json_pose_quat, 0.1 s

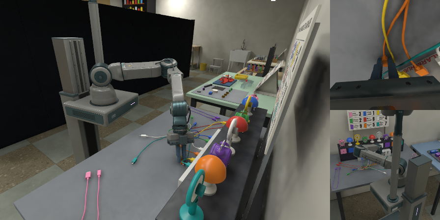R 600 -167 15, 22 -32 -92, 81 59 -1, 12. Camera 729 -752 526, -32 85 -42, 93 37 4
{"arm": {"position": [0.600, -0.167, 0.015], "rotation": [0.174, 0.443, 0.874, -0.094], "gripper": 0.012}}

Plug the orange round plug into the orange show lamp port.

{"arm": {"position": [0.590, -0.172, 0.016], "gripper": 0.000}}
